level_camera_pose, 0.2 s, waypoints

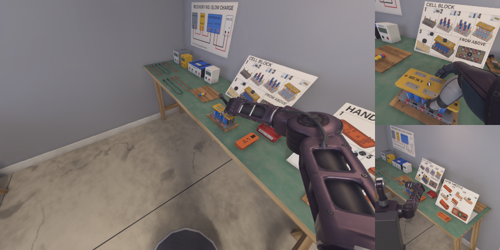R 222 449 564, -28 84 46, 85 0 53, 61, tips 13 3 105, 20 77 106, 5 77 105, -9 36 47, -18 35 43. Base. Camera 527, 0 70 72, 100 0 0
R555612391472584546585500553061t500500500i500500500m500500500r500500500l500500500 B500500500

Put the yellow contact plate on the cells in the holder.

R555612391472584547585500553069t500495500i500503500m500503500r500498505l500497504
